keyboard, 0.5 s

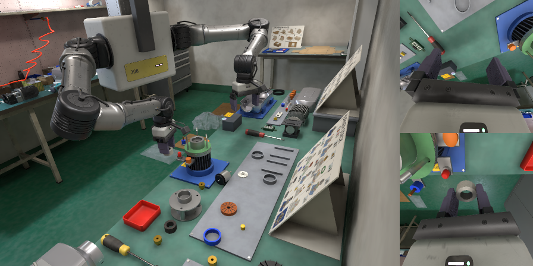R -169 493 870, 0 100 0, -35 0 -94, 39. L 159 405 1036, -1 100 0, -93 -1 -38, 94. Base. Camera 637, -4 45 89, 100 8 0

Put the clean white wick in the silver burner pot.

R> d82 r74 w43 x38
